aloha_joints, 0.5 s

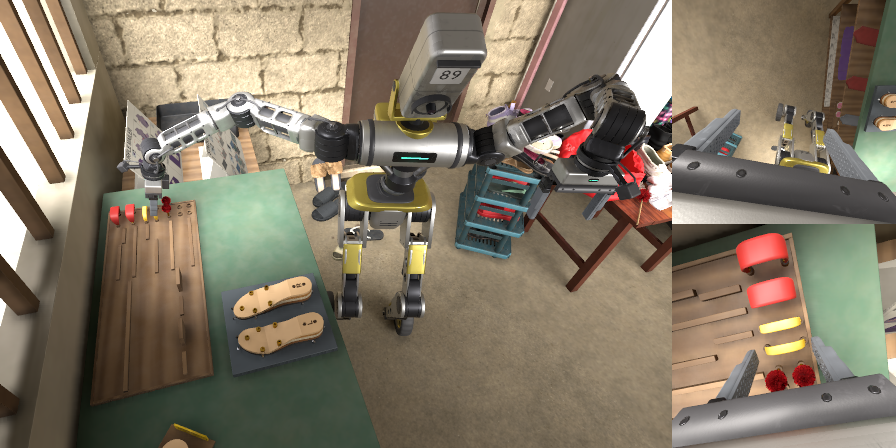R joints 89 125 -110 62 -82 59 11, 6 -781 837, 5 -22 -97, -97 -26 0, 70. L joints 155 33 -131 80 139 -103 33, 412 231 1230, 0 0 -100, 0 -100 0, 110. Torso joints 378. Base. Camera 983 -289 1787, -69 7 -72, 4 100 6
[2.701, 0.572, -2.284, 1.393, 2.422, -1.796, 0.575, 1.00, 1.559, 2.177, -1.924, 1.075, -1.438, 1.033, 0.201, 0.64, 0.378, 0.000, 0.000, 0.000]

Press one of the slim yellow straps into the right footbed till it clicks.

[2.701, 0.572, -2.284, 1.394, 2.422, -1.796, 0.575, 1.00, 1.622, 2.152, -2.032, 1.036, -1.423, 0.974, 0.187, 0.64, 0.378, 0.000, 0.000, 0.000]
